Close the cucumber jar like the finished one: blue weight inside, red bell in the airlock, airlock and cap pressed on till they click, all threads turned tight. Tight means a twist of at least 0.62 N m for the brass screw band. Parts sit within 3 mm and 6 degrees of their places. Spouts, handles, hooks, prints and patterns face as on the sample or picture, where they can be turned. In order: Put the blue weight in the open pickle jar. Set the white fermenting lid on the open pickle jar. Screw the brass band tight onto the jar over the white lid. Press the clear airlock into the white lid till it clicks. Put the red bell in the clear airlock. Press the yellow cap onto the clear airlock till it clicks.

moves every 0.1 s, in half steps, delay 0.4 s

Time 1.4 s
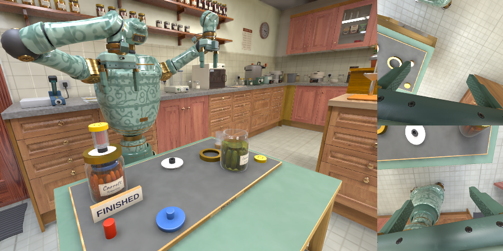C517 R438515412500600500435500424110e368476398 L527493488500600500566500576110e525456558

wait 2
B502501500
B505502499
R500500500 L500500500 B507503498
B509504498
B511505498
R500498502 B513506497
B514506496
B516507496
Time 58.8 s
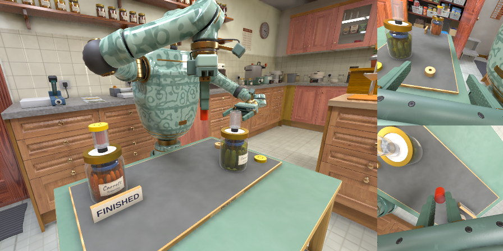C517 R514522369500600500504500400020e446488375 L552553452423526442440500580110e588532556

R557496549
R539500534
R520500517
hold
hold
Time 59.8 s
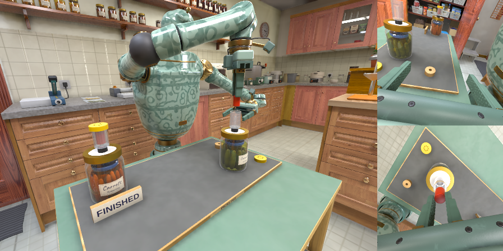C517 R538519390500600500504500400020e468484382 L552553452423526442440500580110e588532556

hold
R498498502
hold
R498502500
R498516502
R498530502
R500536502
R500536502
R500532502
R498530502
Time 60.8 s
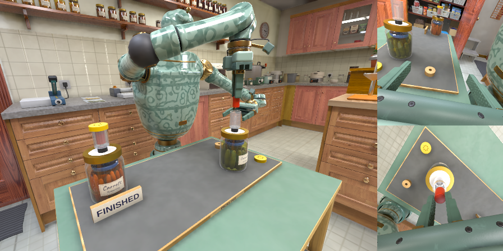C517 R538522390500600500504500400020e468487382 L552553452423526442440500580110e588532556

R498518500
R498506500500500500504
hold
hold
hold
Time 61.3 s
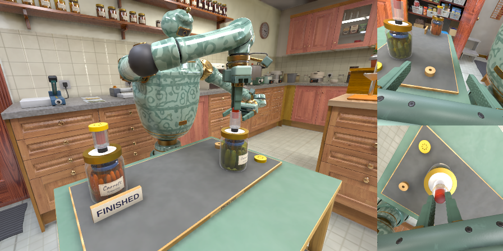C517 R538531390500600500504500400020e467492381 L552553452423526442440500580110e588532556

hold
hold
hold
hold
hold
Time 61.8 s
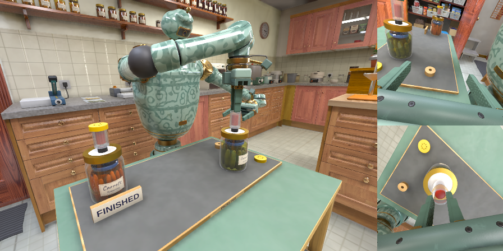C517 R538531390500600500504500400024e467492381 L552553452423526442440500580110e588532556

hold
hold
hold
R500486500
R502472500
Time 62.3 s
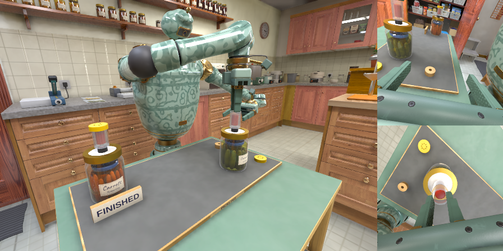C517 R538531390500600500504500400024e467492381 L552553452423526442440500580110e588532556

R510458503
R517456507500496500540
R521468507500484500540
R519486507500470500539
R523496508500464500500
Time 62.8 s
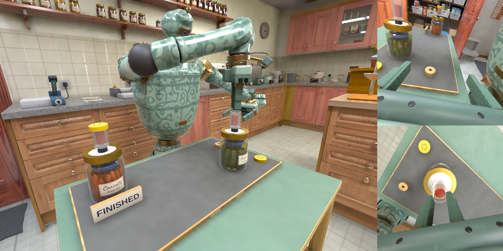C517 R538527390500600500504500400024e468489382 L552553452423526442440500580110e588532556

R529498509500464500500
R535498511500464500500
R537498512498462498500
R535498511498462498500
R535500511500464500500
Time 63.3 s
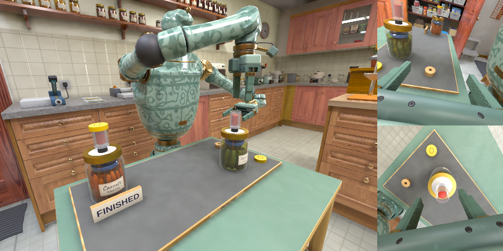C517 R544522392499600500525500403070e474484386 L552553452423526442440500580110e588532556

R535502511500464500500
R533504509500464500500
R531506509500464500500
R529508510500464500500
R527514508498462498500
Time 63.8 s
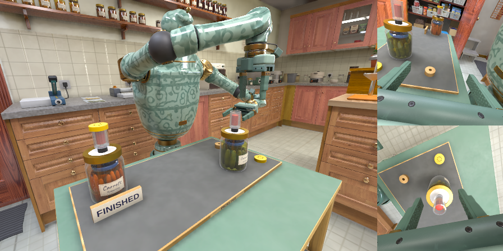C517 R554522395500600500557501418070e483481392 L552553452423526442440500580110e588532556

R525516508498462498500
R519518505500464500500
R516518504500466500500
R511520506500464500500
R508522503500464500500
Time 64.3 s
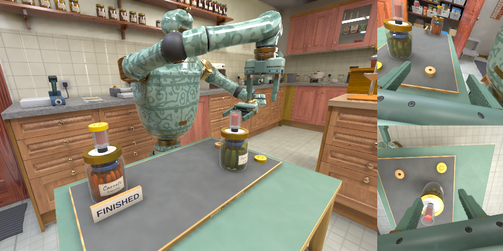C517 R562525397500600500582500442070e490481399 L552553452423526442440500580110e588532556

R506524503500464500500
R506526503500464500500
R504530503500464500500
R502532502500464500500
R500536500500464500500
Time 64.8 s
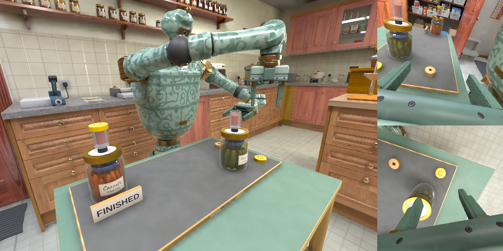C517 R565530398500600500595500469070e493483401 L552553452423526442440500580110e588532556

R498536500500464500500
R498536500500462498500
R500536500500464498500
R500536500500464500500
R500538502500464500500
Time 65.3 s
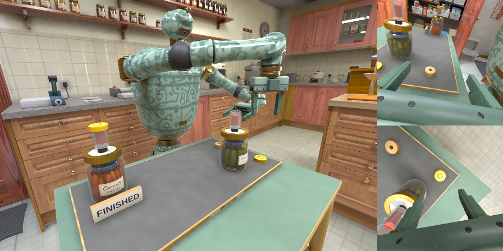C517 R566539398499600500600501507070e494488401 L552553452423526442440500580110e588532556

R500538502498464500500
R498538502498464500500
R498536502500462500500
R498536500500462500500
R500536500500464500500
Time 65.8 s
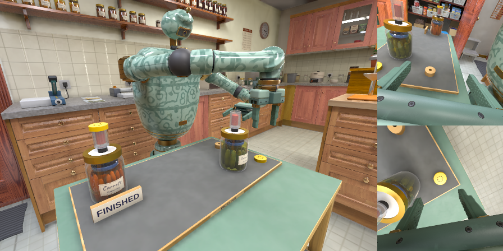C517 R567550398500600500592500540070e494494401 L552553452423526442440500580110e588532556

R500536500500464500500
R500536502500464500500
R498538500500464500500
R498534500500466500500
R500528500500472500500
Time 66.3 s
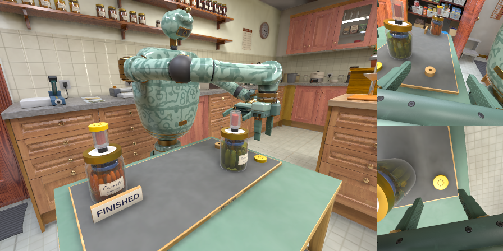C517 R567560398500600500572500569070e494499401 L552553452423526442440500580110e588532556

R500516500500484500500
hold
hold
hold
R499514504
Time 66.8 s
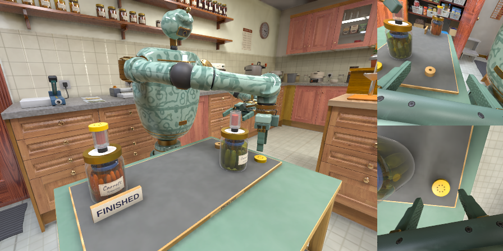C517 R567569398500600500549500587070e495503403 L552553452423526442440500580110e588532556

R499530504
R499540504
R500538502
R500534502
R500526500
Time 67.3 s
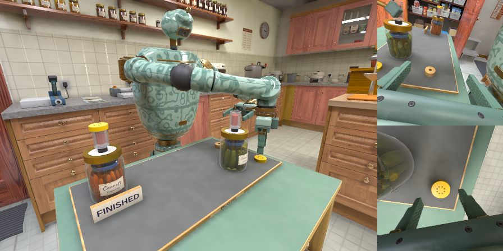C517 R566571399500600500548500587070e495504403 L552553452423526442440500580110e588532556

R500516502
R500504500
hold
R498498500500500500462
hold
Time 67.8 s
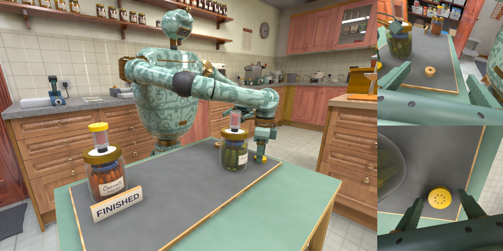C517 R567581399500600500549500587070e496510406 L552553452423526442440500580110e588532556

hold
hold
R500494500
R500476500
R498454500
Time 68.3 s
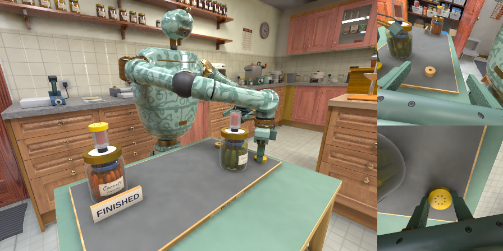C517 R567581399500600500549500587043e496510406 L552553452423526442440500580110e588532556

R494428499500496500500e486466476
R492412499500492500500
R490402498500490500500
R488398498500490500500
R486400498502490500500
R482398497502488502500
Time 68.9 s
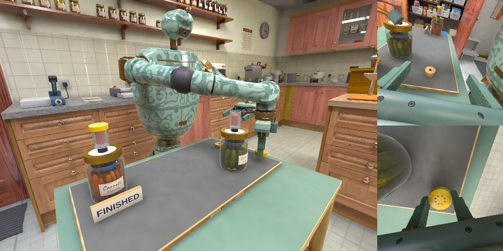C517 R566569399500600500547500588043e493502401 L552553452423526442440500580110e588532556

R475404494500486502500
R465408491500484500500
R446420484502486500500
R428434479502488500500
R419456475500490502500
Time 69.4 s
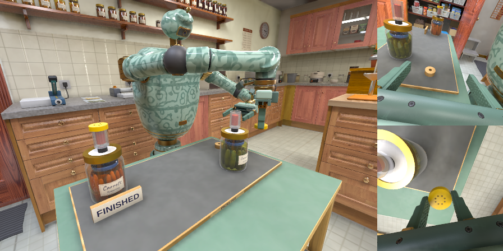C517 R562542398500600500537500593043e488485396 L552553452423526442440500580110e588532556

R419474475500490502500
R434488482502492502500
R453496487502494500500
R477500494
R492500499
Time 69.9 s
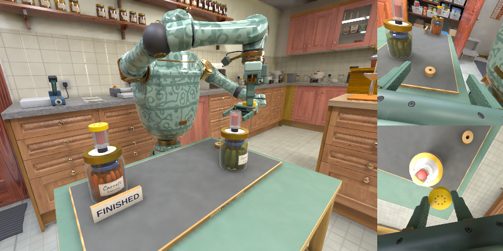C517 R546525392501600499526501597043e471475385 L552553452423526442440500580110e588532556

R500500500500500502500
R500500500
hold
R498502500
R500516500
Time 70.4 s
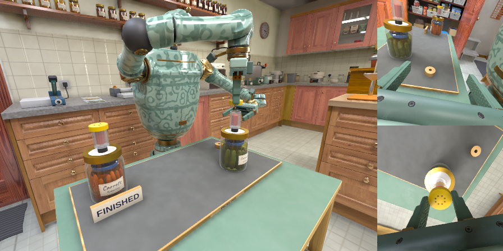C517 R537524390500600500522500598043e465475383 L552553452423526442440500580110e588532556

R500530500
R500532500
R498526502
R498514502
hold
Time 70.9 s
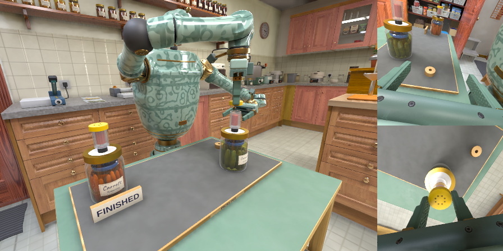C517 R538526390500600500522500598043e465477382 L552553452423526442440500580110e588532556

hold
R500500502
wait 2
R498506502
R498514502
R498518500
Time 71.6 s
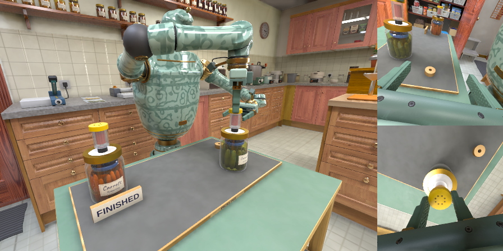C517 R538531390500600500522500598043e465479382 L552553452423526442440500580110e588532556

R498522502
R498522502
hold
R498516502
R498510502
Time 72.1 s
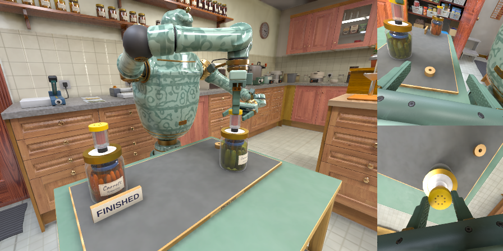C517 R538532390500600499522501598043e465480381 L552553452423526442440500580110e588532556

R498504502
R498500502
R498498502
hold
hold
R498498502500500500515
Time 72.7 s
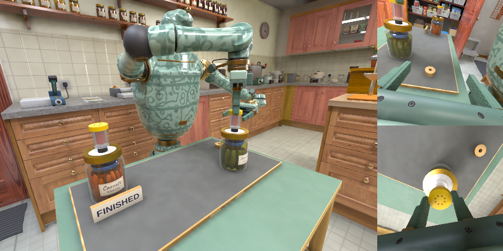C517 R538532390500600500522500598043e465480381 L552553452423526442440500580110e588532556

hold
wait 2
R500488500
R500470500
R491454493
R475446478
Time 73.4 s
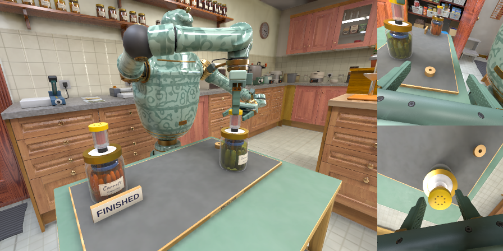C517 R537532390500600500522500598058e465480381 L552553452423526442440500580110e588532556

R461452462
R451464452
R452474456
R463482466
R479490481
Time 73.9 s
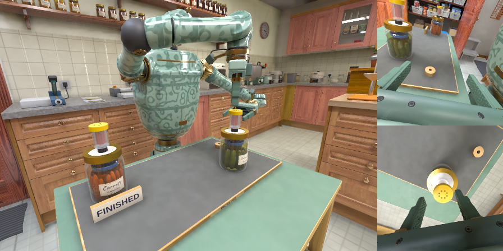C517 R534522387500600500522500598058e460473381 L552553452423526442440500580110e588532556

R491496493
hold
hold
hold
hold
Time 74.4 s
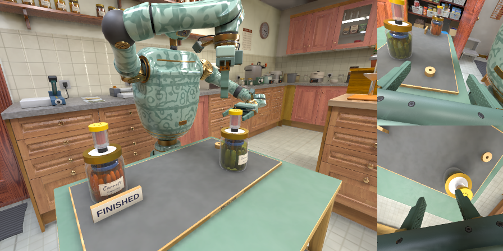C517 R525517378500600500522500598058e452471380 L552553452423526442440500580110e588532556

hold
hold
hold
hold
hold
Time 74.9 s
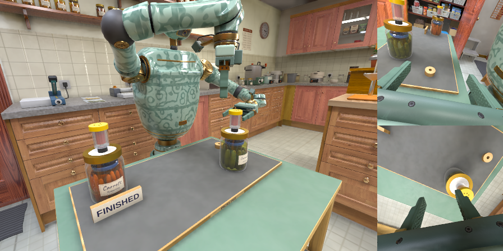C517 R525517377500600500522500598058e452471380 L552553452423526442440500580110e588532556

hold
hold
hold
hold
hold
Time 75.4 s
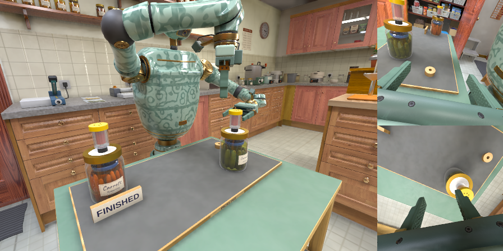C517 R525517377500600500522500598058e452471380 L552553452423526442440500580110e588532556

done
